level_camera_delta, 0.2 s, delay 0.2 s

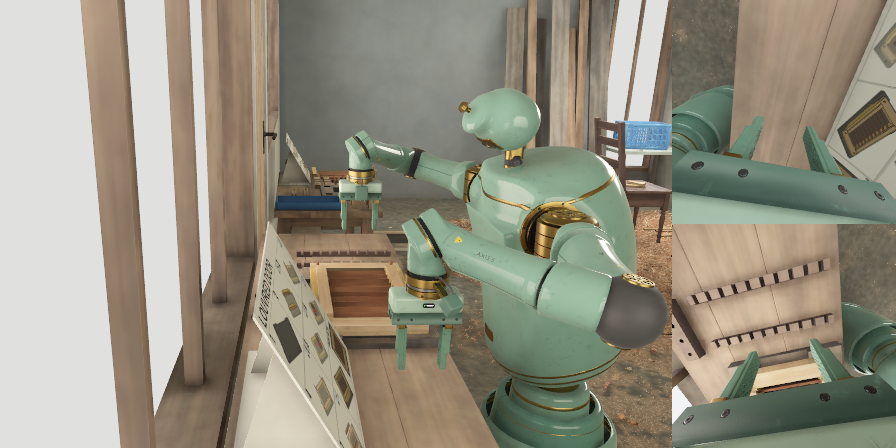R 72 429 1544, 0 100 0, 100 0 7, 70. L 149 469 867, 0 100 0, -100 0 -7, 56. Base. Camera 553, 1 27 96, 100 -2 0

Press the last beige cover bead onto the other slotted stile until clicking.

done
